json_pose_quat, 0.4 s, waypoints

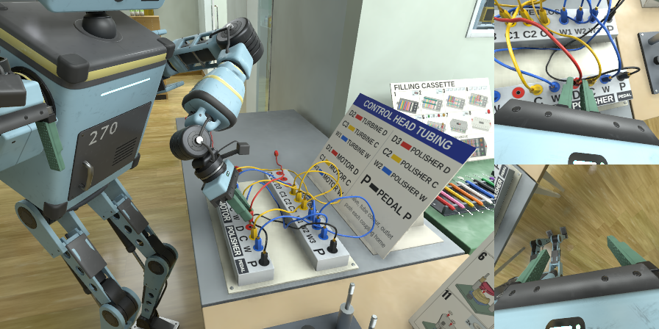R 299 -382 311, 0 0 -100, 0 -100 0, 110. L 490 -43 82, 57 15 -81, 26 -97 1, 14. Base. Camera 707 -600 525, -32 82 -47, 93 37 1
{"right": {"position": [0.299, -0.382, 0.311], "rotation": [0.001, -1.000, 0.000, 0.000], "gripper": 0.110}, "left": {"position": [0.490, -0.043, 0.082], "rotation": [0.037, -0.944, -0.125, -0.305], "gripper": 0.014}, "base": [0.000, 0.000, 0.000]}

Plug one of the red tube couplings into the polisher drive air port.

{"right": {"position": [0.299, -0.381, 0.311]}, "left": {"position": [0.489, -0.043, 0.069], "rotation": [0.041, -0.944, -0.124, -0.304], "gripper": 0.000}}
